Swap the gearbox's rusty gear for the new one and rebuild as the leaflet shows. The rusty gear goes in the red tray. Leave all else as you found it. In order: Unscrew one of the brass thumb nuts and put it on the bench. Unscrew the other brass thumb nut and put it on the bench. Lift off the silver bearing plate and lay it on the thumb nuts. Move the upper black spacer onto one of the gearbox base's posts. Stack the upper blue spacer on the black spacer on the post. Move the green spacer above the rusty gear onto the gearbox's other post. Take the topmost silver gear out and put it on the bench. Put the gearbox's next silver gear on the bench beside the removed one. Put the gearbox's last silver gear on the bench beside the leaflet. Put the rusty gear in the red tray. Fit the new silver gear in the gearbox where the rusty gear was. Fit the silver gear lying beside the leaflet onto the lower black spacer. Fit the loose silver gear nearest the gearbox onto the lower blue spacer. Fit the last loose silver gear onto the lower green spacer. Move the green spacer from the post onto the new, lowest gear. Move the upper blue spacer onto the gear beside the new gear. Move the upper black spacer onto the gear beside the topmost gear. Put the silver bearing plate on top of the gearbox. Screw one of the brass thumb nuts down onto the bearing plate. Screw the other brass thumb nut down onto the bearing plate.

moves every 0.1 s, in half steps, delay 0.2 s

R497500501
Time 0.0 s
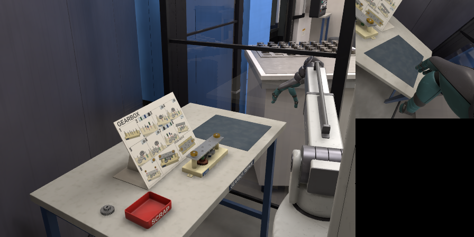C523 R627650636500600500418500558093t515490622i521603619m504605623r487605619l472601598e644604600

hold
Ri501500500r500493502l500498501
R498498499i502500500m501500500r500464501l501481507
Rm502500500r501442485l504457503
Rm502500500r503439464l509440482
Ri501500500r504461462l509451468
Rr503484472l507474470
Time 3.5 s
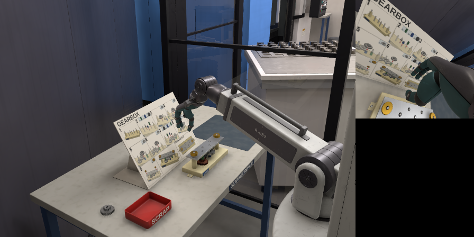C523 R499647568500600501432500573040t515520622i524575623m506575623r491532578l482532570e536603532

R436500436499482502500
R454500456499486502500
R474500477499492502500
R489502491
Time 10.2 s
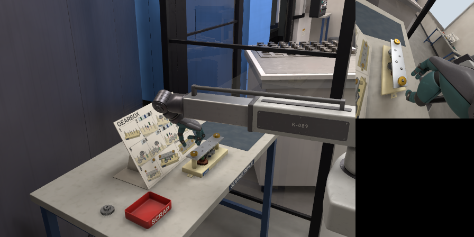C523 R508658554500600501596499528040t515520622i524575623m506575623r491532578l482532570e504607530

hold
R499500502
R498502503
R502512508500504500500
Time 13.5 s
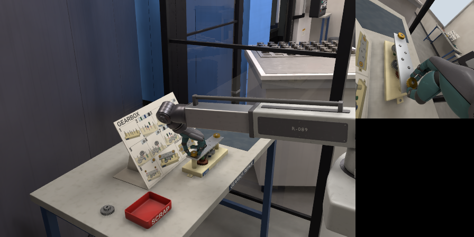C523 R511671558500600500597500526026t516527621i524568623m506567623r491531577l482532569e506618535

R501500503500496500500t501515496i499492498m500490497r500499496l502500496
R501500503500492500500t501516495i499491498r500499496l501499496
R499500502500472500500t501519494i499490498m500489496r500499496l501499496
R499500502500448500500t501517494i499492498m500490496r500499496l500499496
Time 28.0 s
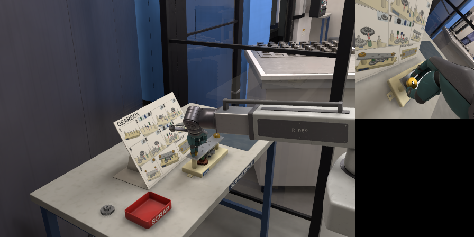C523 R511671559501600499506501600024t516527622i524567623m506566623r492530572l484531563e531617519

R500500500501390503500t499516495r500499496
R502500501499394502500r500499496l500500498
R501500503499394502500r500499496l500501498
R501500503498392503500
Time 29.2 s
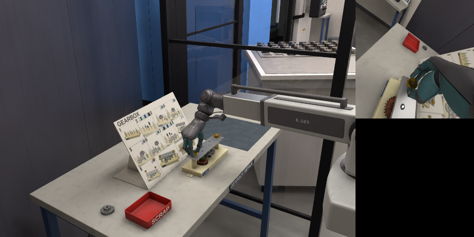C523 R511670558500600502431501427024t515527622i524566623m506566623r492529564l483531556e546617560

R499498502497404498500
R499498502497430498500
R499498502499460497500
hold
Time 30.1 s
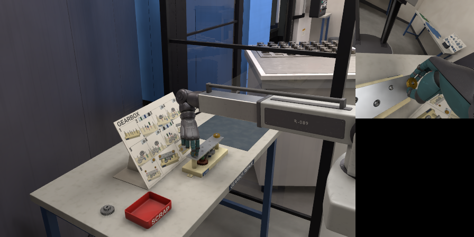C523 R511670559500600501510501401025t515527622i524567623m506566623r492529564l483531556e522618568

R500500500500528500500t500499500r500500499l500500499
R499500502500552500500i500501501m500501500r500500499l501500500
R502500501499580502500t500499500i500502500m500502500l501500500
R502500501499602502500t500496500i500505500m500505500r500500502l500500502
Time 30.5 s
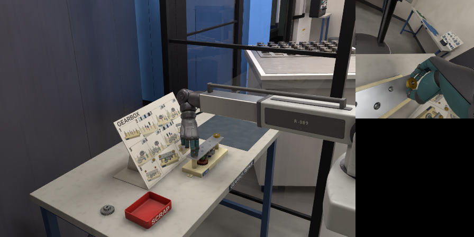C523 R511670559500600501500501400028t515525622i524568623m506568623r492529565l482531556e524618569

R502500501500612500500m500505500r500501507l500499506
R502500501500614500500t500498500r500501505l500500506
R500500500501616503500l500501509
R500498500501616503500r499501503l500501505
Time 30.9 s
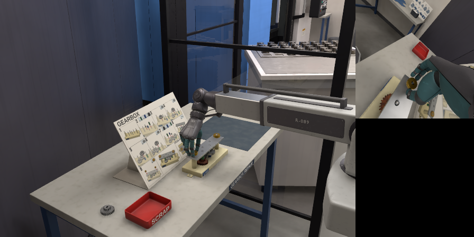C523 R511670559501600500437501422035t515522622i524572623m506572623r492529567l482531558e541618564

R500498500502614501500
R500500500502614501500r499501503l500501502
R500500500503610502500r500501503l500501502
R500500500504606500500r500501503l500501502
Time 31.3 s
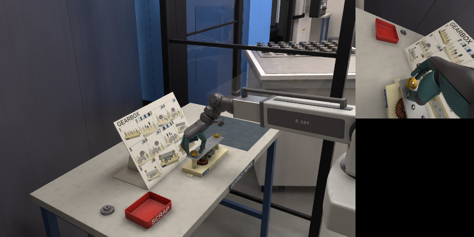C523 R511670559501600499400501495037t515522622i524573623m506574623r491530573l482531565e554617546

R500500500503604499500l500501502
R497500501503604499500r500500502l500501502
R497500501503606499500
R499498502503612499500
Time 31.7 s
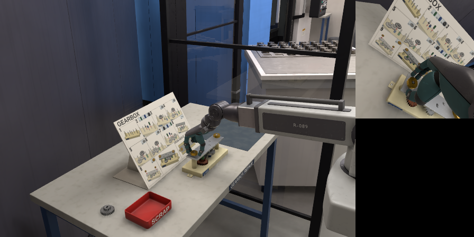C523 R511671558500600498426501567037t515522622i524573623m506574623r491531576l481532567e553617528

R499498502502614497500r500500501l501500502
R498500503502616497500
R498500503502614497500
R499498502502614497500
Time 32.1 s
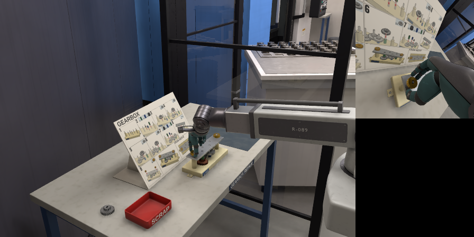C523 R511670558499600499497501600037t515522622i524573623m506574623r491531577l482533569e537617519

R499498502499614497500
R499500502499614497500
R498500503498598496500
R498498503498574496500
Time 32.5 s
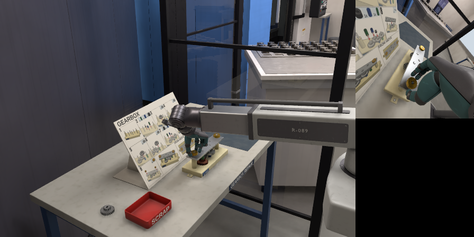C523 R511670558498600500572501569037t515522622i524573623m506574623r491531578l482533570e516617524

R501498503498544496500
hold
hold
R499500502500500500500t500501500m500499500
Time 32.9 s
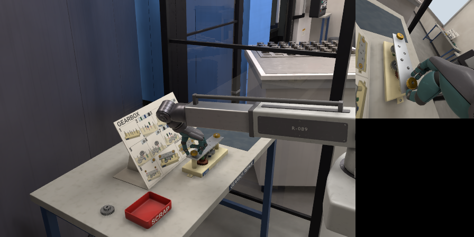C523 R511670559500600501598500521037t515522622i524573623m506574623r491531578l482533570e506618536

R499500502500498500500t500504500i500497500m500495500
Rt500505500i500496500m500494500
R502500501500496500500t500505500i500496500m500494500
R502502501500496500500t500505500i500496500m500494500
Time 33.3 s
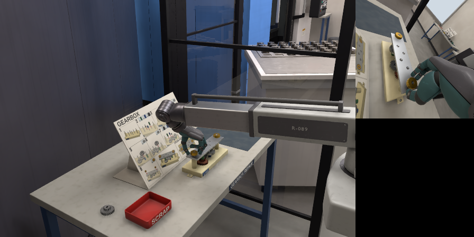C523 R511670558500600500598500521033t515524622i524572623m506571623r491531578l482533570e505618536

R499502502500496500500t500499500i500496500m500499500
R499500502500492500500i500495500m500500499
R499500502500472500500t500505499i499499500m500495499
R499502502500448500500t501513497i499495499m500492498r500499496l501499498
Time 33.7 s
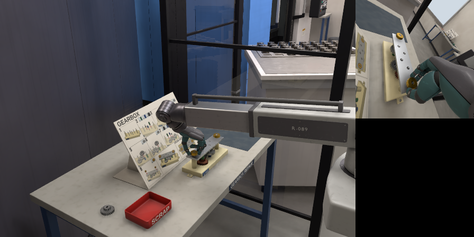C523 R511670559500600500597500524028t515525622i524568623m506568624r491531578l482533570e506618536

R500502500500420500500t501518494i498493498m500489496l501499496
R499500502499398502500t501515495m500490496r500499496
R501500503499388502500t500516495i499492498m500489496r500499496l502499496
R499500502502386501500t500518494i499491498m500488496r500499496l502500496
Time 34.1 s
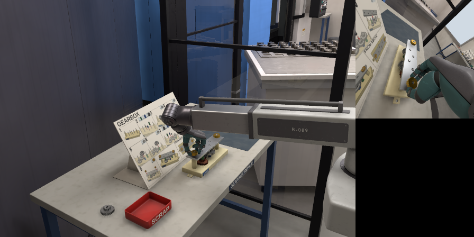C523 R511670558500600500577500564025t516527622i524568623m506567623r492531576l482532567e511618528

R500500500502388501500m500489496r500499496l501500496
R500500500501388503500r500499496l501499496
R500500500501386503500r500499496l500499496
R500500500501386503500r500499496l500500496
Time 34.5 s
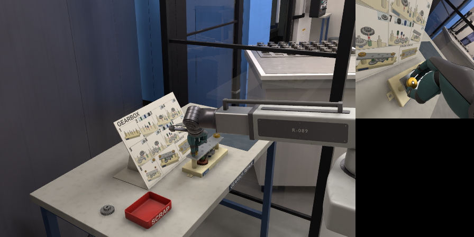C523 R511670559501600499505500600024t516527622i524567623m506566623r492530572l484531562e531617519

R500500500498390503500r500499496
R499500502498394503500r500500496
R499500502498394503500
R500500500499394502500m500488495r500500497
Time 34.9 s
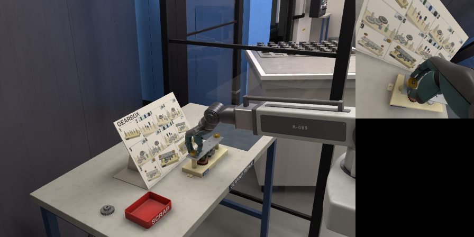C523 R511670558501600500431501572024t515528622i524567623m506567623r492528567l483531558e550617524

R499500502499390502500
R499500502496388502500
R499498502495386501500
R500498500496386500500
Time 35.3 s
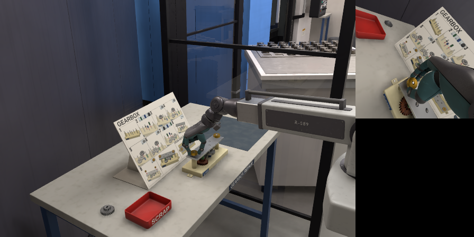C523 R511670559501600502400501501024t515527622i524567623m506566623r492528565l483531557e555617541

R500498500497386501500
R500498500497386501500
R499498502497386498500
R499498502498386496500
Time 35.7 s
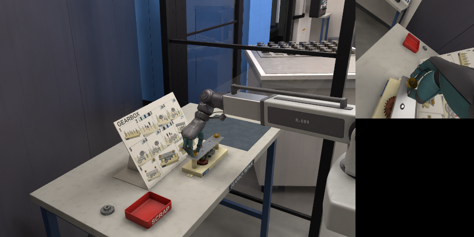C523 R511670559499600501432501427024t515527622i523567623m506566623r492528565l483531557e546617560

R500498500498406499500
R500498500498432499500
R500498500498462499500
R500498500499484497500t500517495i499493499r500501497l501500500
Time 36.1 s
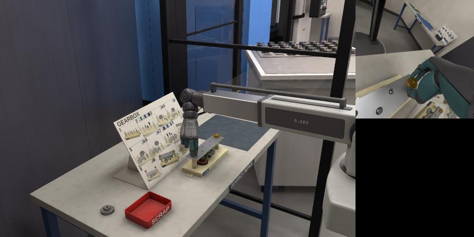C523 R511670559499600500499500400025t516527622i524567623m506566623r492528565l483531557e527618569

Rt499512496i500495499m500491497
hold
Rt499512497i500496499m500492498
R501498503500502500500t500506499i499498500m500497499r500500499
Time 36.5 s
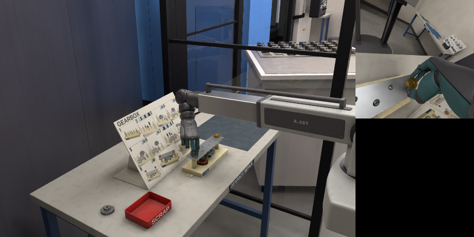C523 R511670558500600500511500401025t515527622i524567623m506566623r492529564l484531556e521618568

R501498503500504500500t500501500i499500500m500500499r500500501
R502500501500504500500t500499500i499501500m500500499
R500500500500504500500m500500499
R500500500500520500500t500499500i500501500m500501500r500500499
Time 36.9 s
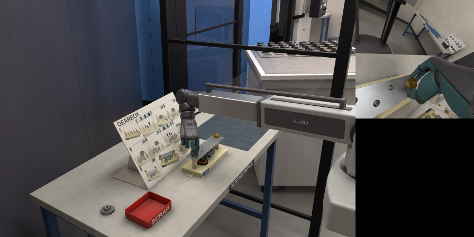C523 R511670559500600500509500400027t515526622i524568623m506568623r492529565l484531556e522618569

R499500502500544500500t501499500i500502500m500502500
R501500503500572500500t501496499i500505500m500506500r500500501l500500502
R502500501500596500500t500496500r499501507l499500506
R502500501501610503500t500498500r499501506l499501510
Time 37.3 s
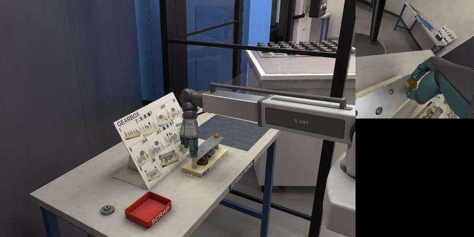C523 R511670559501600500487500401031t515524622i523570623m506569623r493529565l484531556e526618569

R500500500501616503500m500501500l499500506
R500500500501616503500r500501503
R500500500502616501500r500501503l500500505
R502498501502614501500
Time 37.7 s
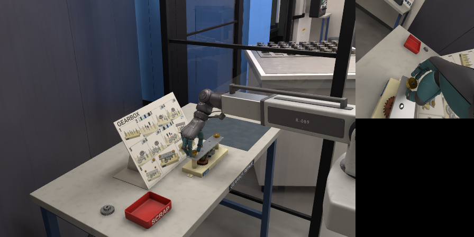C523 R511670559501600500420501440038t516521622i523574623m506574623r492530572l482531564e544617562

R500498500502614501500r500501503
R500500500502612501500r499501503l500501502
R500500500503608502500l500501502
R500500500504604500500l500501502
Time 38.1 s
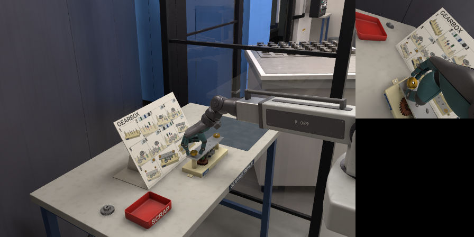C523 R511670559501600499402501519038t516521622i523574623m506574623r492531576l482531568e555617543

R497498501503602499500
R497498501503606499500
R497500501503610499500
R498500503504614498500
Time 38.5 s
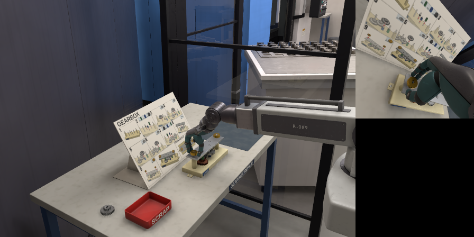C523 R511670558500600498443501582038t516521622i523574623m506574623r491532578l482532570e551617525

R498500503502614497500
R496498502502614497500
R497498501502614497500
R499498502499614497500
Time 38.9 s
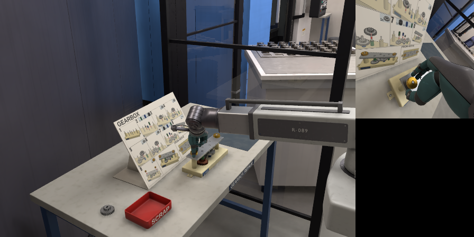C523 R511670558499600499521501598038t516521622i523574623m506574623r491532578l482532570e534617519

R498500503499616497500
R498500503499606497500
R499498502499580497500
R501498503498552496500
